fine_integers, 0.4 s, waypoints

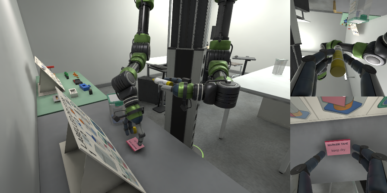R 569 7 51, -1 -1 -100, -42 -91 2, 66, tips 0 -42 145, 12 41 147, -12 41 147. L 437 74 264, -41 -91 -3, 91 -41 2, 15, tips 0 16 144, 12 -17 146, -12 -15 145. Base. Camera 989 316 457, -79 -48 -39, -51 86 -1
56877,703,5104,30547,-6668,-49,6641,0,-4242,14543,1151,4118,14651,-1152,4100,14678,43677,7420,26429,15431,9806,-14858,1549,0,1649,14402,1152,-1703,14555,-1151,-1517,14526,0,0,0

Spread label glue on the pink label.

56872,707,5123,30540,-6666,-46,6667,0,-4237,14540,1151,4078,14636,-1152,4123,14677,45431,10377,28313,13468,12163,-18058,97,0,-100,13672,1152,151,13704,-1151,54,13848,-7,9,2
